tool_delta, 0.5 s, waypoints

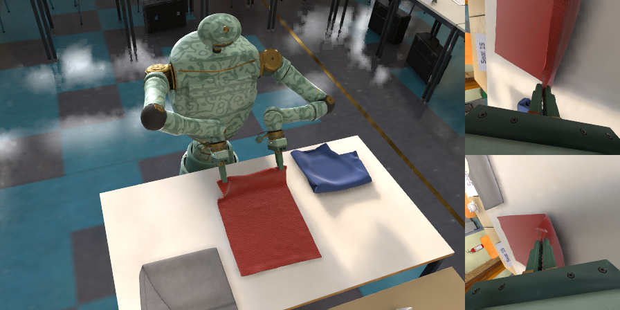R 16 1255 1137, 21 78 -59, -25 63 74, 4. L 252 1259 1221, 19 78 -59, -25 62 74, 4. Base. Camera 2150, 3 70 71, 100 -4 0

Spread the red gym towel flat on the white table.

R499570497493500500496 L500570498492500500496 B500500500
